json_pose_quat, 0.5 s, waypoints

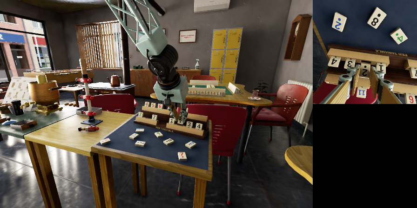R 929 -592 92, 56 -9 -82, 16 99 0, 28. Base. Camera 238 -716 370, 90 33 -29, 34 -94 -1
{"arm": {"position": [0.929, -0.592, 0.092], "rotation": [0.298, 0.075, 0.951, -0.026], "gripper": 0.028}, "base": [0.000, 0.000, 0.000]}

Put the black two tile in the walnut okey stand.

{"arm": {"position": [0.927, -0.591, 0.081], "rotation": [0.298, 0.075, 0.951, -0.025], "gripper": 0.024}}
